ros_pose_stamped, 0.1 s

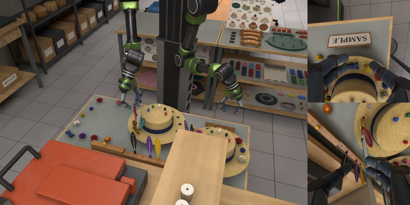R 527 81 282, 5 22 -97, -92 38 4, 26, tips 0 -22 145, 12 21 147, -12 21 147. L 191 488 170, 0 0 -100, -3 100 0, 40, tips 0 29 146, 12 -28 146, -12 -28 146. Base. Camera 1324 677 1086, -67 -40 -62, -51 86 -1
right_pose: {position: {x: 0.5274, y: 0.0811, z: 0.2816}, orientation: {x: -0.552, y: 0.826, z: 0.078, w: 0.083}}
right_gripper: {position: 0.0261}
right_thumb: {thumb_x: 0.0000, thumb_y: -0.0221, thumb_z: 0.1453}
right_index: {index_x: 0.0115, index_y: 0.0210, index_z: 0.1468}
right_middle: {middle_x: -0.0115, middle_y: 0.0212, middle_z: 0.1468}
left_pose: {position: {x: 0.1909, y: 0.4884, z: 0.1704}, orientation: {x: -0.015, y: 1.000, z: 0.000, w: 0.001}}
left_gripper: {position: 0.0396}
left_thumb: {thumb_x: 0.0000, thumb_y: 0.0289, thumb_z: 0.1456}
left_index: {index_x: 0.0115, index_y: -0.0276, index_z: 0.1463}
left_middle: {middle_x: -0.0115, middle_y: -0.0278, middle_z: 0.1464}
base: {forward: 0.0000, left: 0.0000, turn_left: 0.000}

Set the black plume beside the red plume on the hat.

right_pose: {position: {x: 0.5809, y: 0.1110, z: 0.2620}, orientation: {x: -0.694, y: 0.718, z: 0.046, w: 0.030}}
right_gripper: {position: 0.0259}
right_index: {index_x: 0.0115, index_y: 0.0211, index_z: 0.1467}
right_middle: {middle_x: -0.0115, middle_y: 0.0213, middle_z: 0.1467}
left_pose: {position: {x: 0.1908, y: 0.4885, z: 0.1704}, orientation: {x: -0.015, y: 1.000, z: 0.000, w: 0.001}}
left_gripper: {position: 0.0395}
left_thumb: {thumb_x: 0.0000, thumb_y: 0.0287, thumb_z: 0.1458}
left_index: {index_x: 0.0115, index_y: -0.0280, index_z: 0.1464}
left_middle: {middle_x: -0.0115, middle_y: -0.0282, middle_z: 0.1465}
base: {forward: 0.0001, left: 0.0000, turn_left: 0.000}
